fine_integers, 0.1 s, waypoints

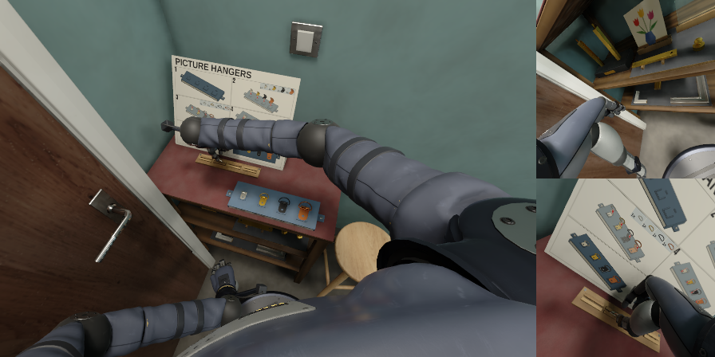R 638 -51 910, -6 6 -100, 77 -63 -8, 4, tips 15 33 124, 16 60 125, 6 43 74, -10 40 66, -22 39 59. L 291 45 641, 0 0 -100, -100 0 0, 96, tips 15 12 123, 21 -106 124, 4 -106 125, -13 -107 122, -28 -104 102. Base. Head -22 57. Camera 115 -26 1535, 50 -20 -84, -37 -93 0
63812,-5062,91013,-27686,-13130,493,416,1494,3267,12428,1574,6039,12511,606,4327,7407,-950,4010,6561,-2155,3935,5934,29084,4454,64088,22218,-22196,-13,9600,1511,1201,12308,2106,-10567,12423,400,-10621,12530,-1251,-10689,12155,-2812,-10439,10221,0,0,0,-3753,10027

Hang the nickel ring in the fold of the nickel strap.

63693,-4800,89333,-27644,-13074,538,482,1492,3236,12437,1557,6067,12512,599,4317,7405,-953,4002,6558,-2125,3941,5876,29051,4522,64052,22217,-22195,-11,9600,1512,1199,12309,2106,-10566,12423,400,-10621,12529,-1251,-10689,12155,-2812,-10439,10221,57,-2,1,-3586,9873
